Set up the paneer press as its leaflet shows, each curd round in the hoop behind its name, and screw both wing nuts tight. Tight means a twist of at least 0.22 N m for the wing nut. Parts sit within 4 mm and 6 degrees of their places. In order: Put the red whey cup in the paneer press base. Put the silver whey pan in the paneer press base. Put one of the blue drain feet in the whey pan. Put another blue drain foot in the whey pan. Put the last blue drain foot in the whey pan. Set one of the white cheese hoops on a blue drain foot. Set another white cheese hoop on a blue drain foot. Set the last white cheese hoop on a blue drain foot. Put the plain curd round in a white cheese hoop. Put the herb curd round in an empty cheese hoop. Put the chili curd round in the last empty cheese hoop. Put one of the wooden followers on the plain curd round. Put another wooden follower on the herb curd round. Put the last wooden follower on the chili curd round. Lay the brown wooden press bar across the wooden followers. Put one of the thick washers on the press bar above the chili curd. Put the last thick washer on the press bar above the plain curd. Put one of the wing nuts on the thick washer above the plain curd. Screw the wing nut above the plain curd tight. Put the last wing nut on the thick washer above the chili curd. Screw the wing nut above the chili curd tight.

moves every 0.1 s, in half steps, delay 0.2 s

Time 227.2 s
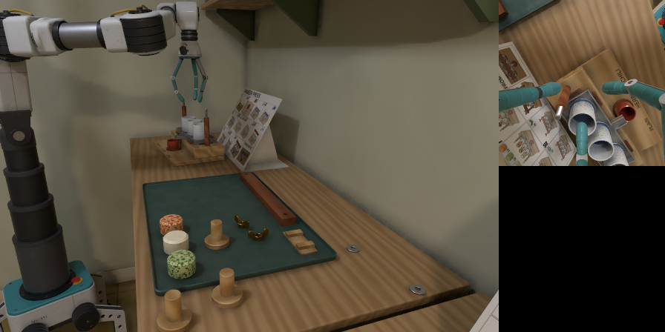C518 R450539568500600500420500561062t500462700i532518700m468519699e434484479

R494534366
R497532366498506499500
R497532366498508499500
R501532366498508499500
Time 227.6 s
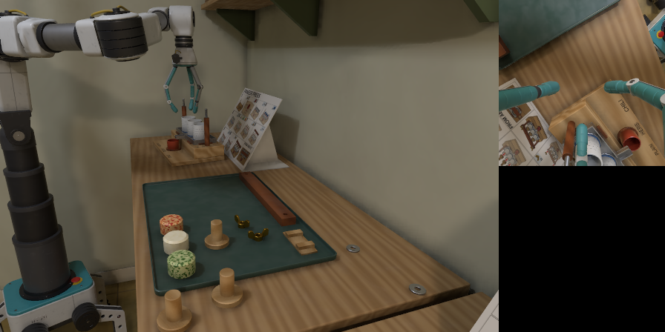C518 R449545545500600501423499564064t500461700i533519700m467519700e427487457

R504532366499508502500
R506532367499508502500
R507532365500508500500
R509532367498506499500
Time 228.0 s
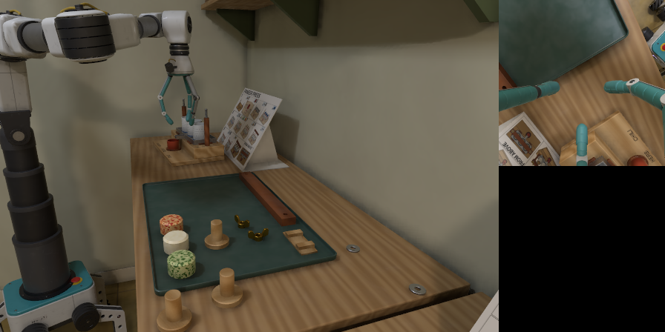C518 R450550522500600500426500567064t500461700i533519700m467519700e415488438

R510532365498506499500
R513532367498508499500
R513532367500508500500
R513532367500508500500e421488449
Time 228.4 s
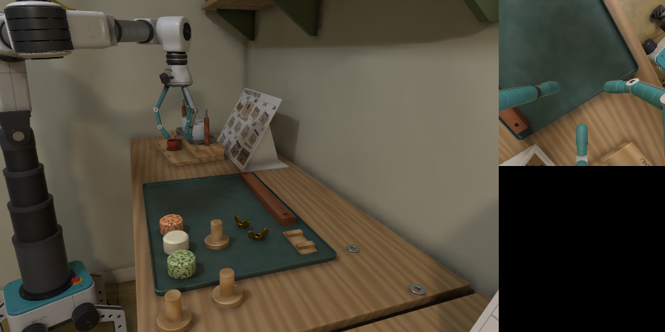C518 R452556499500600500429500570064t500461700i533519700m467519700e400486423

R511532366498508499500
R513532367498508499500
R513534367498508499500
R514532366
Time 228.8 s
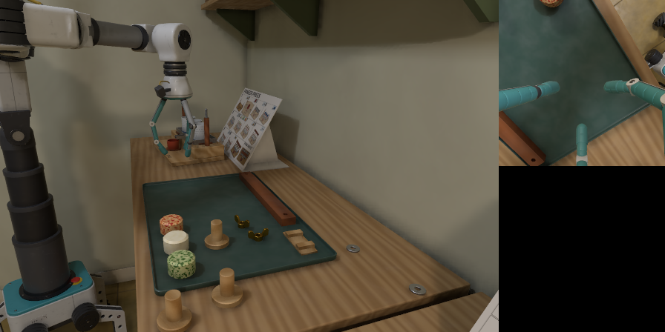C518 R455562477499600500432499573064t500461700i533519700m467519700e387483414

R513532364498506499500
R511532366498508499500e460494484
R513534367498508499500e469498488
R514536370500508497500e483504493
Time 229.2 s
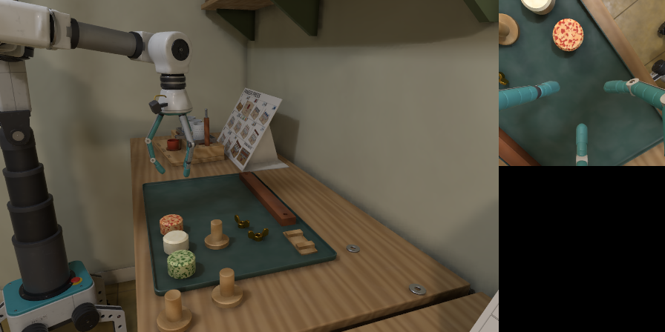C518 R458568454499600500435500576064t500461700i533519700m467519700e378481410

R514540370500508497500e491504496
R512548376498508499500e500504500
R509552386498506499500e512506504
R507550417e518512505
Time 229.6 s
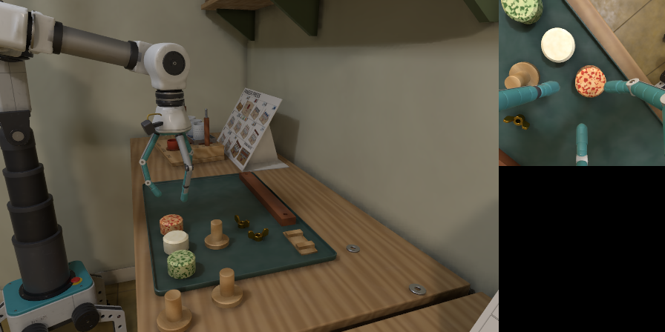C518 R461575432500600500439500579064t500461700i533519700m467519700e373480408

R505544452498502499500e520510507
R502528480
hold
hold
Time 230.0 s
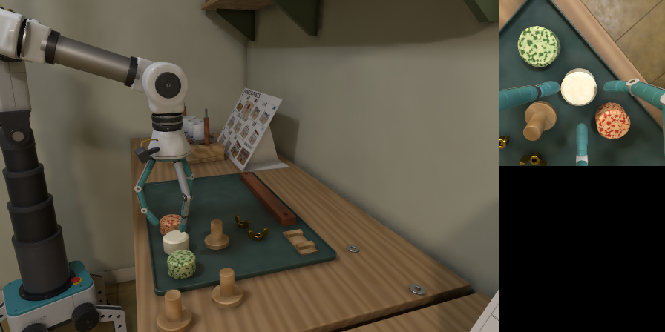C518 R463584416500600500441500581064t500461700i533519700m467519700e374481408

hold
hold
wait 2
R498496503
R499496504
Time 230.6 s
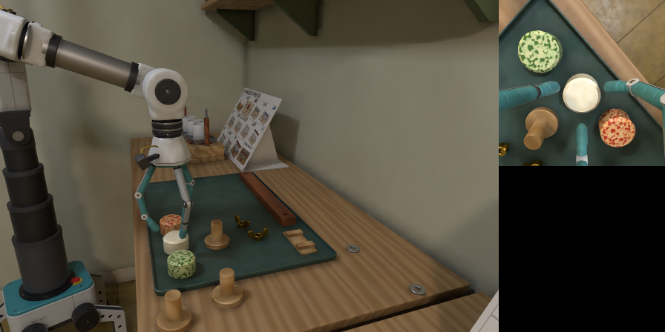C518 R463586415500600500441500581064t500461700i533519700m467519700e375482409

hold
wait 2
R498504503
R498510503
R498522503
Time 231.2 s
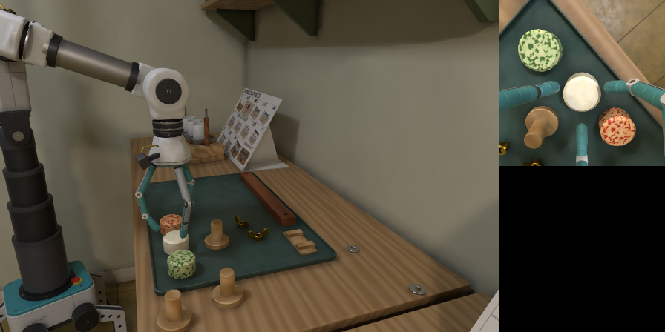C518 R463586415500600500441500581064t500461700i533519700m467519700e375482409

R499528502
R499530502
R499524502
R496516502
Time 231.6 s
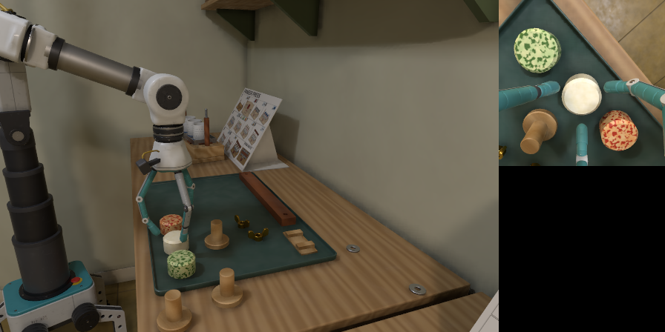C518 R463589415500600500441500581064t500461700i533519700m467519700e376482409

R496508502t500503500i497498500m503498500
R497504500t500505500i495497500m505497500
R497502500t500505500
Rt500505500i495497500m505497500
